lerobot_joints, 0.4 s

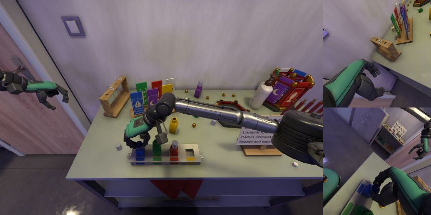R joints 69 26 -83 101 80 -56 -23, 377 89 904, 0 -1 -100, -5 100 -1, 21, tips 16 28 124, 23 63 125, 7 65 125, -10 43 56, -22 42 51. L joints 39 62 -21 75 85 -68 -37, 543 459 967, 1 0 -100, -86 50 -1, 38, tips 15 -20 125, 23 -74 125, 6 -73 125, -10 -40 66, -21 -39 60. Torso joints 302. Base. Head 0 40. Camera 114 0 1361, 72 0 -70, 0 -100 0
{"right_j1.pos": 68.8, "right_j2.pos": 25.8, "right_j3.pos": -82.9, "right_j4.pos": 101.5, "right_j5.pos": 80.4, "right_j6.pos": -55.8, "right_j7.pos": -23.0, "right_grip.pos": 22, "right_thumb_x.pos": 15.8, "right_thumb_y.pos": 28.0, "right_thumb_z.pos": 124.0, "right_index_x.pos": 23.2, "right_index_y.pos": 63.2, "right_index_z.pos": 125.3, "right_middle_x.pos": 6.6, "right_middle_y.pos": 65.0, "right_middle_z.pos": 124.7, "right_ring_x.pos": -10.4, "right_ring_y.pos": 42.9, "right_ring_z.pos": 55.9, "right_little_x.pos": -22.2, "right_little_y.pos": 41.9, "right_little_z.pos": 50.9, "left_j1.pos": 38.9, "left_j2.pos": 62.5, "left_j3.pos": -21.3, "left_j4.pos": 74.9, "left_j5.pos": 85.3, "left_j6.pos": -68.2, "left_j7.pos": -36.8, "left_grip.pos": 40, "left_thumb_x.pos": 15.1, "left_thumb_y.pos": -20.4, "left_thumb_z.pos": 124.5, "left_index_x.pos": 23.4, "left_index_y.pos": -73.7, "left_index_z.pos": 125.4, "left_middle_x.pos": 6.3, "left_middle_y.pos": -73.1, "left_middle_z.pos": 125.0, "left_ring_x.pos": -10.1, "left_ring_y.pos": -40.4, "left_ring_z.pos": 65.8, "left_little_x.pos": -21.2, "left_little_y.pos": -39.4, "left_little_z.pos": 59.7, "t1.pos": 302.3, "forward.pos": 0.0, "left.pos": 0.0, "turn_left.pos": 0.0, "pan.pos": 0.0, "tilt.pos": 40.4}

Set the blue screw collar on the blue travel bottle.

{"right_j1.pos": 61.8, "right_j2.pos": 25.1, "right_j3.pos": -82.3, "right_j4.pos": 114.7, "right_j5.pos": 36.1, "right_j6.pos": -68.2, "right_j7.pos": 43.5, "right_grip.pos": 6, "right_thumb_x.pos": 18.5, "right_thumb_y.pos": 48.3, "right_thumb_z.pos": 117.2, "right_index_x.pos": 21.5, "right_index_y.pos": 52.4, "right_index_z.pos": 121.7, "right_middle_x.pos": 6.3, "right_middle_y.pos": 56.2, "right_middle_z.pos": 121.0, "right_ring_x.pos": -10.7, "right_ring_y.pos": 42.3, "right_ring_z.pos": 56.4, "right_little_x.pos": -21.8, "right_little_y.pos": 42.0, "right_little_z.pos": 51.1, "left_j1.pos": 39.0, "left_j2.pos": 62.4, "left_j3.pos": -21.3, "left_j4.pos": 74.8, "left_j5.pos": 85.2, "left_j6.pos": -68.3, "left_j7.pos": -36.8, "left_grip.pos": 39, "left_thumb_x.pos": 15.3, "left_thumb_y.pos": -20.7, "left_thumb_z.pos": 124.6, "left_index_x.pos": 23.3, "left_index_y.pos": -73.6, "left_index_z.pos": 125.4, "left_middle_x.pos": 6.3, "left_middle_y.pos": -73.0, "left_middle_z.pos": 125.7, "left_ring_x.pos": -10.1, "left_ring_y.pos": -40.4, "left_ring_z.pos": 66.0, "left_little_x.pos": -20.9, "left_little_y.pos": -39.5, "left_little_z.pos": 59.7, "t1.pos": 301.8, "forward.pos": 0.0, "left.pos": 0.0, "turn_left.pos": 0.0, "pan.pos": 0.0, "tilt.pos": 40.4}
